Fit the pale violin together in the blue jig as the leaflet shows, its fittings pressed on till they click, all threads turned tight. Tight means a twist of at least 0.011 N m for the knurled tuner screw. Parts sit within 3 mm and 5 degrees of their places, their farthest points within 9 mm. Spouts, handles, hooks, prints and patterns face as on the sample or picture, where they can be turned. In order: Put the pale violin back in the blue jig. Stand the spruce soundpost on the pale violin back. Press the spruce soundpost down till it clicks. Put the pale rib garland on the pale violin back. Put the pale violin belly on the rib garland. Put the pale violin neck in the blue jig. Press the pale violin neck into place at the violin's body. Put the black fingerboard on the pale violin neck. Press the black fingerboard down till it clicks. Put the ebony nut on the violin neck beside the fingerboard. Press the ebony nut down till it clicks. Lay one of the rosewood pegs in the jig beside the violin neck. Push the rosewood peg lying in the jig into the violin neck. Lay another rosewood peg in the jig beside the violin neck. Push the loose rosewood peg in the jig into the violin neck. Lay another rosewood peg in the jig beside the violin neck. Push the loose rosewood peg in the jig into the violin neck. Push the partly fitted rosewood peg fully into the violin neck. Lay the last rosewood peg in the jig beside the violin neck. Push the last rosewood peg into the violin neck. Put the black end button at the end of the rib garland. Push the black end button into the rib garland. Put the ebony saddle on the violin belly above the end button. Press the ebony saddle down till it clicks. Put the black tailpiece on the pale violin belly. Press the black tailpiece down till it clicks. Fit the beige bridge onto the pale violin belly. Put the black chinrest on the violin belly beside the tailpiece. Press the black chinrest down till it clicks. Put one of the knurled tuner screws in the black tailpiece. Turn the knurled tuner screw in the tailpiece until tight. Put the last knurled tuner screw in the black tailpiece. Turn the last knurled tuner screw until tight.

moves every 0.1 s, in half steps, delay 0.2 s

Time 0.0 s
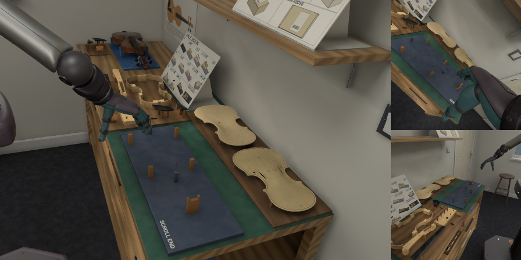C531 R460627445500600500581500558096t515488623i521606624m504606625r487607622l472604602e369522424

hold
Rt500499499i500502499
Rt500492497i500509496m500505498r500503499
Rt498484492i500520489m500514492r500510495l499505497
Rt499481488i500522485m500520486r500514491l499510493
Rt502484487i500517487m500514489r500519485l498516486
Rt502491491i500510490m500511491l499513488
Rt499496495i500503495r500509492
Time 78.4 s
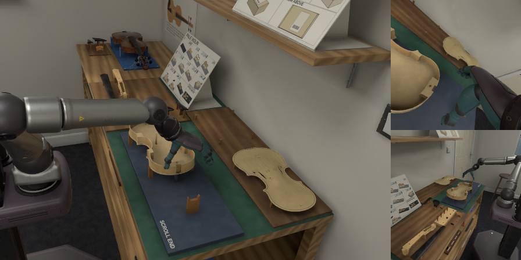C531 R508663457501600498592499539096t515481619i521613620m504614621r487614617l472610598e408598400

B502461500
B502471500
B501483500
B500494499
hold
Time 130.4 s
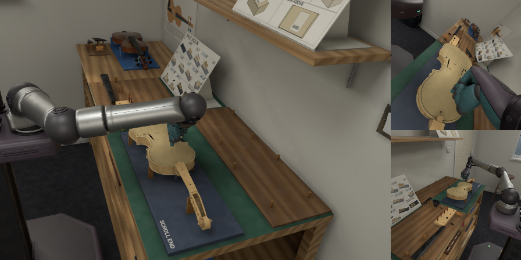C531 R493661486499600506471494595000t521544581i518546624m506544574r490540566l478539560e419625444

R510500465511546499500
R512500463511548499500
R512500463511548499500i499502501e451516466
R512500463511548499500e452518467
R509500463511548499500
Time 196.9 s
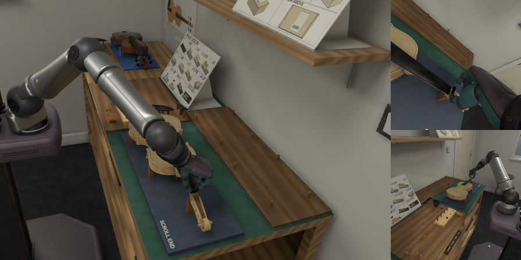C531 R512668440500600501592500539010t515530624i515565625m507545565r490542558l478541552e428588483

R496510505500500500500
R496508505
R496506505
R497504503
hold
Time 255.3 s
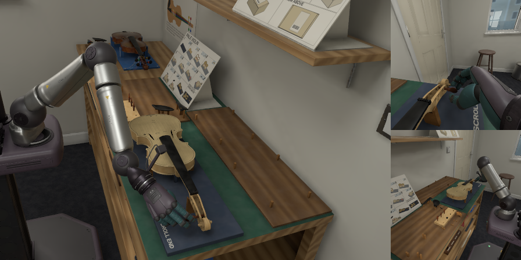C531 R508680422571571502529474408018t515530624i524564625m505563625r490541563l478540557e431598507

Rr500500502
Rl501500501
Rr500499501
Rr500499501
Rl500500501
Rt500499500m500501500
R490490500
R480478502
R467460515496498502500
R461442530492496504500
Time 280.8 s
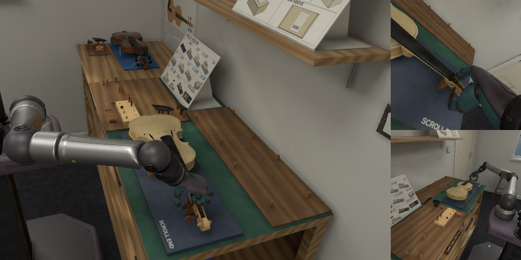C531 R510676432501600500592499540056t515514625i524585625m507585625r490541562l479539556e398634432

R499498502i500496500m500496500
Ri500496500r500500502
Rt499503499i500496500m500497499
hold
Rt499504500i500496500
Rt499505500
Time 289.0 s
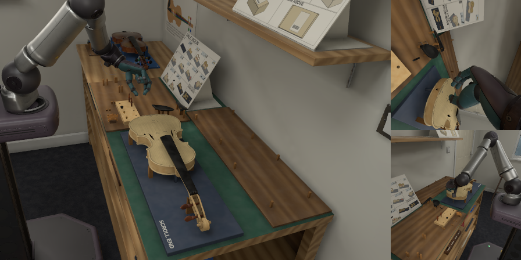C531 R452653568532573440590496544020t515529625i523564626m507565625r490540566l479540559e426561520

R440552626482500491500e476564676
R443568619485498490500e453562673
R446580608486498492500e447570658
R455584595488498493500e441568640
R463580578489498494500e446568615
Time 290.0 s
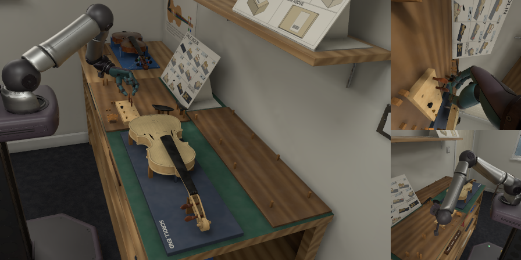C531 R434676607539557428589495545020t515529625i523564626m507565625r490540566l479540559e415585571

hold
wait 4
R499498494
hold
hold
hold
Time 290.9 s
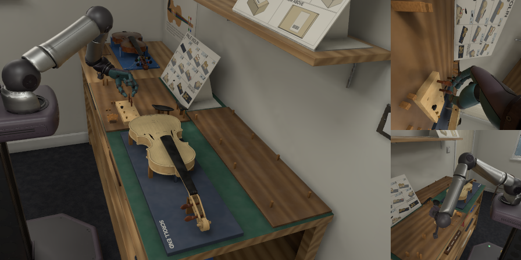C531 R434677608540557428589495545020t515529625i523564626m507565625r490540566l479540559e415585571

hold
R503502493
R506506487
R511512480
R512516476
R512516476
R509514479
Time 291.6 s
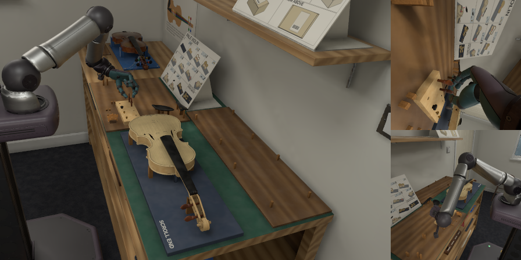C531 R435678606540557428589495545020t515529625i523564626m507565625r490540566l479540559e416585571

hold
hold
R501500496
hold
Rt500505500i500494500m500496501
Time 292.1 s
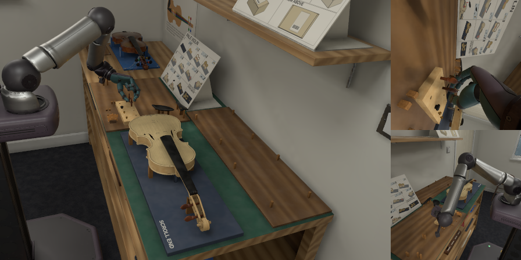C531 R437681603540557428589495545020t515529625i523564626m507565625r490540566l479540559e417586570

hold
Rt500505500i500493499m500495500
Rt500505500i500493500m500494500
Rt500505500i500494500m500494500
Rt500505500i500497500m500494500
Rt500500499i500500499m500494500
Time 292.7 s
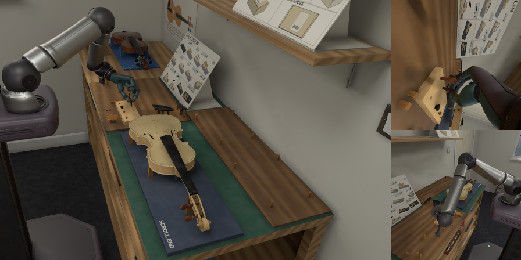C531 R437681603540557428589495545006t515535625i524556626m507558626r490540566l479540559e417586570

Rt501508497i499493498m499497498r500500499
Rt502516494i498489496m499495496r500500497l500500498
Rt502523491i497487495m499494495
Rt502521492r500500497l501500497
Rr500500497
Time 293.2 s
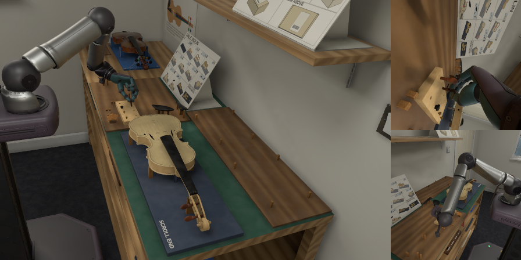C531 R437681603540557428589495545001t515537624i524554626m506553624r490540564l478540558e417586570

Ri497487495l501501498
Rr500500497l500501498
hold
Rr500501497l500500498
hold
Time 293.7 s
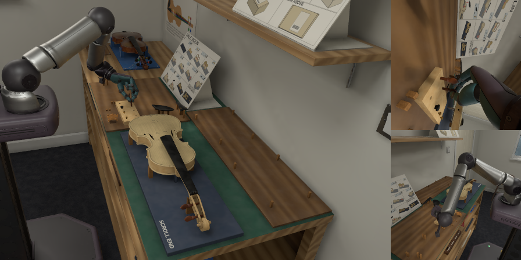C531 R437681603540557428589495545001t515538624i525554626m506553624r490540559l478541554e417586570

R498492496r500501498l500501498
R498480496
R501460493e502476481
R503438490502496504500i496486494m499494497r500501499l500500499e506454464
R513420480506490512500e511428435
R522408469510482523500t502515495i496490496m500494498r500502499e516402397
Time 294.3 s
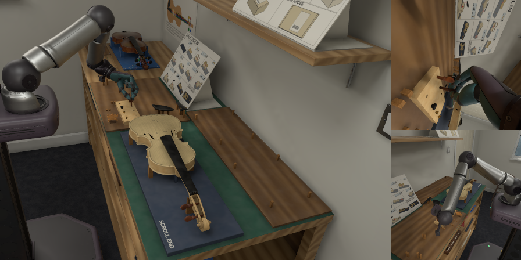C531 R437676603540558429589495546000t515539624i525552626m506553624r490541557l478542552e417582567

R532408457512478530500t502512495m500495497e516394369
R536418452515474535500t502513494i497493497m500494497e514398352
R537434448516472538500
R537450448516470538500i498491496
R539462449516470538500
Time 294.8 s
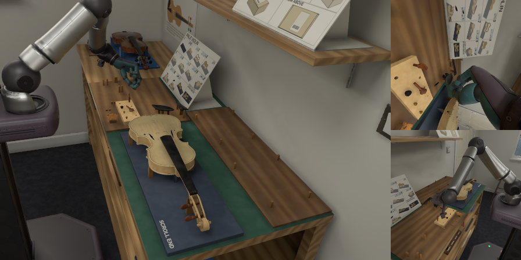C531 R443660596536571440581508558000t515545622i523550625m506551623r490543556l478541551e420563543

R539470449517470537500t502513495
R540474447517472537500t501506498i498496498m500498499r499501498l500501498e495468363
R540476447517472539500t501497501i499500500m500502501l500501499e498484365
R541478449517472539500i500500501r500500501l501500501e504500367
R541478449517470539500i500499500r500499504l501499503e512516371
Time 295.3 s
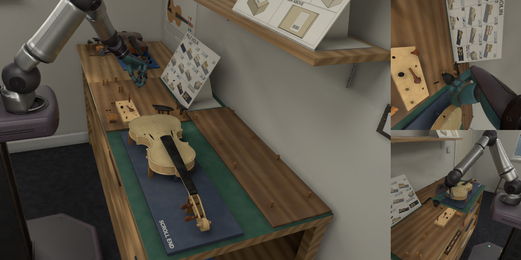C531 R450655587526585454563521575000t515543623i523550625m506552624r489544554l477542550e419553515

R543480450518470538500r500498504l501498503e523534372
R543480450517470537500r500499503l501499503e533556375
R544482448517470537500r500499502
R544486448518470538500t500501500i499498499
R544488448518470538500
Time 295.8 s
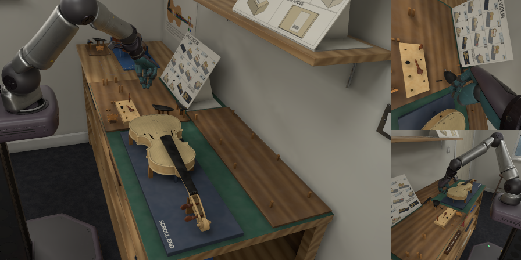C531 R458652577510594468541526588000t515541623i524550625m506553624r490542559l478540554e423560490

R541492449517470539500
R541496449516470538500t501501500
R542498451516470538500i500499500e544614448
R542502451516470538500
R542504451517470539500
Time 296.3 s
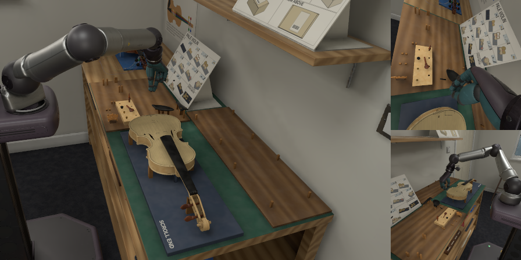C531 R466650568490597479516522596000t514541623i523550625m506553624r490541560l479541554e432581473

R542506451516470538500m500499500
R542508451516470538500t501501500
R540510453516470538500
R540514453516472538500i499498499
R540514453516472538500t501502500
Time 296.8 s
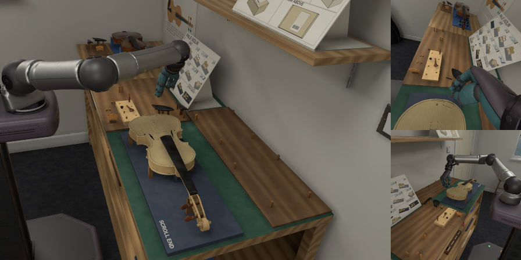C531 R474651559468594486491512599000t515541624i524550625m506552625r490541560l479541554e440600472

R539516455516470538500
R537514458515472535500
R530512465512476530500t501502499
R520508475508484522500
hold
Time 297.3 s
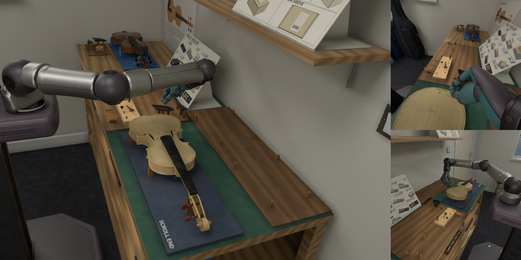C531 R482654550448584488471496596000t515542624i523550625m506552625r490541560l479541554e446612482

R503500493m500499500
hold
hold
hold
hold
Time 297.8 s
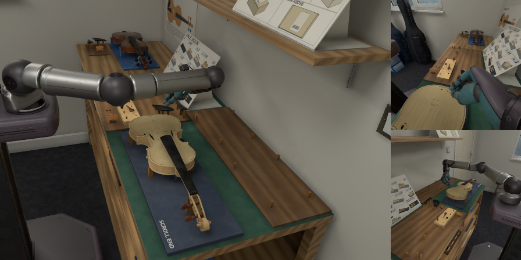C531 R483654548444582487468493594000t515542623i523550625m506552625r490541560l479541554e448614486

hold
R497500500
R497500503
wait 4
B500498500
B500492500
B500483500
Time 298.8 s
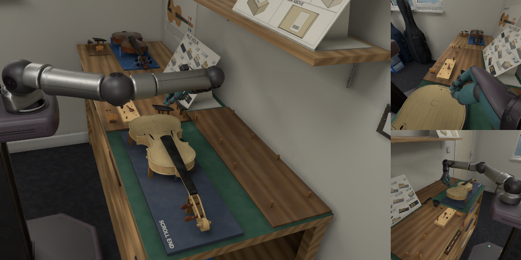C531 R483655549444582487468493594000t515542623i523550625m506552625r490541560l479541554e448614486

B501475500
B501467500
B501459500
B501452500
B501447500
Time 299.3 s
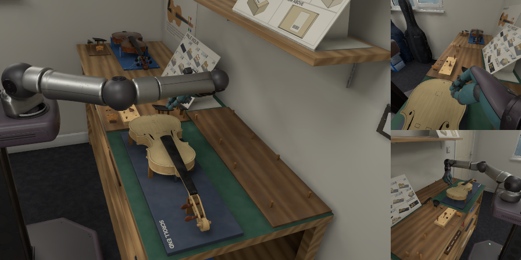C531 R487655539444582487468493594000t515542623i523550625m506552625r490541560l479541554e452614476

B501442499
B502438499
B502434500
B502432500
B502430500
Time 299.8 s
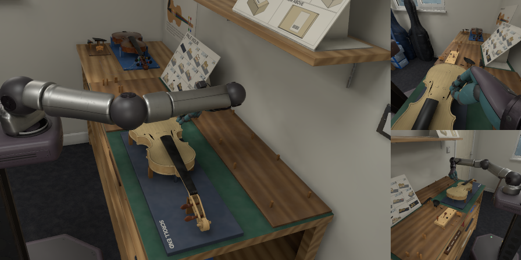C531 R501654508444582487468493594000t515542623i523550625m506552625r490541560l479541554e467614442

B502430500
B501431500
B501434500
B502437500
B502440499
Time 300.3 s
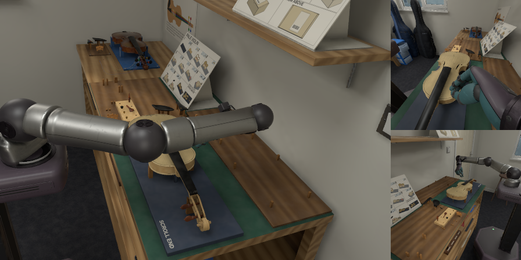C531 R516655473444582487468493594000t515542623i523550625m506552625r490541560l479541554e482614407

B501445499
B501451500
B501458500
B501465500
B501472500
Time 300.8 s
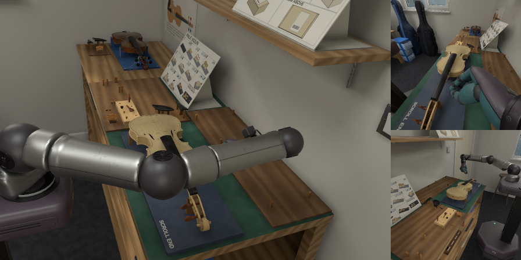C531 R528655447444582487468493594000t515542623i523550625m506552625r490541560l479541554e492614385

B500480500
B500489500
hold
hold
hold
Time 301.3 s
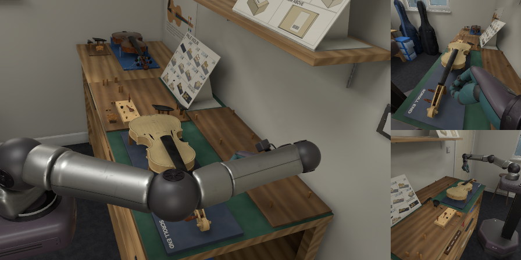C531 R533654435444582487468493595000t515542623i523550625m506552625r490541560l479541554e498614372

hold
hold
R498508499
R497520500
R499538502
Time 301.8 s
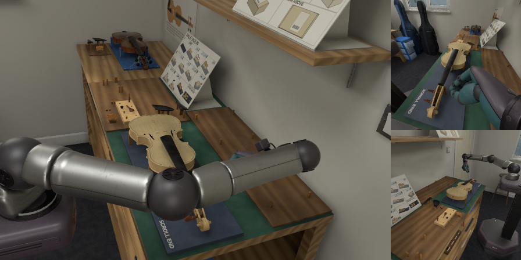C531 R533655435444582487468493594000t515542623i523550625m506552625r490541560l479541554e498614373

R499554502
R500570500
R500580500500498500500
R500582500
R499576502
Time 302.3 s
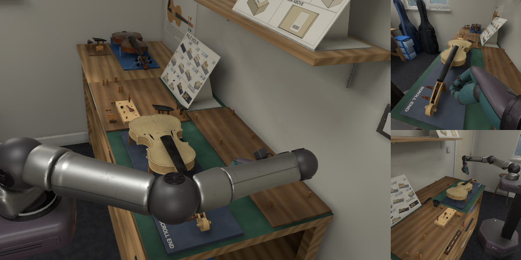C531 R533664435444582487468493595000t515542623i523550625m506552625r490541560l479541554e498620373

R499562502
R500546500e501530511
R500526500
hold
R497504500
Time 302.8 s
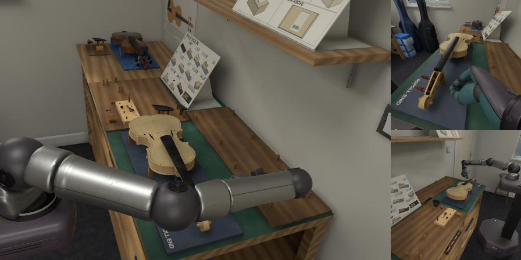C531 R534677435444581486467493594000t515542623i523550625m506552625r490541560l479541554e499625375

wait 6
R497498500
hold
hold
R495486503t501499500i500501500m500502500r500500501l501500501
R492470507501504498500t500486502i502514502m501514502r500500502l500500502
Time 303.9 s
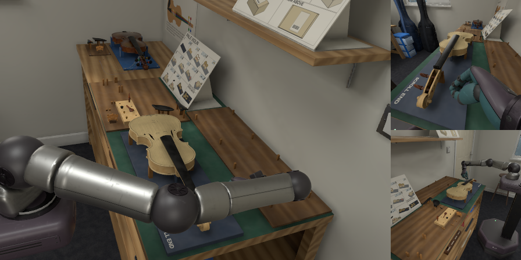C531 R534678436444582486467493594000t515542623i523550625m506552625r490541560l479541554e498626375

R486444514500508497500t500473501i502525501m500522501r500498504
R478422521500512497500t500471500i501529500m500525500r500498504l500500502
R466402536498520499500i499521499m500519499
R453396552497528497500m500511499r500500502l500500502e478446444
R439412566495538496500t500497500r500501501
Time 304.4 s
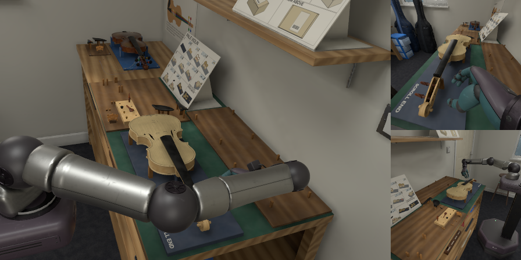C531 R531668439444582489473494596053t515512624i525581626m506580626r490539565l478540557e497620370

R427434578497544495500m500502500r500501501
R421460585497548495500t500487500i500512499m500513500l500499501
R419478588497550495500t500479499i500519499m500522500
R417488590497552495500e471452459
R417492590497552495500l501499501
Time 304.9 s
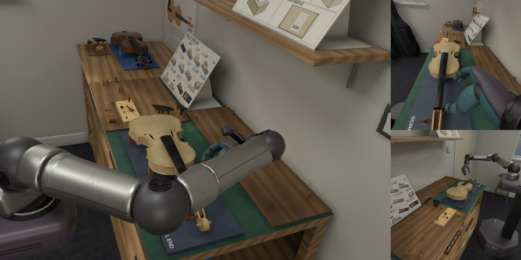C531 R518655455446584502501498600084t515497625i524596625m507597626r490540566l478540559e492609359

R416492592498552493500i500504499
R416494592498552493500
R416494592498552493500
R416494589497552495500
R414494590495552493500
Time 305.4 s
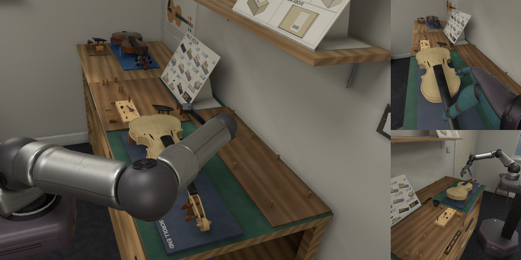C531 R502654474453587518536500593096t515488623i524606624m507606625r490540566l479539560e487593357

R416494589495550493500
R421494585497548495500
R427494578498544493500
R438492568499540494500
R449490557499534494500
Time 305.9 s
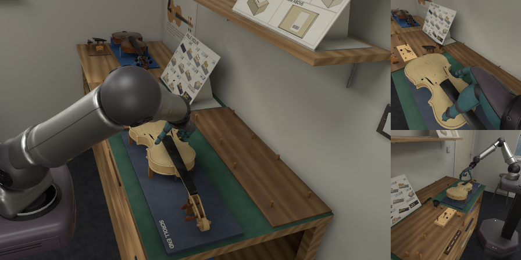C531 R487654492464589528564502577096t515488623i524606624m507606625r490540566l479539560e474559383

R458488549499528494500
R462488544499526494500
R464490538498522496500
R469488532500520497500
R480490522
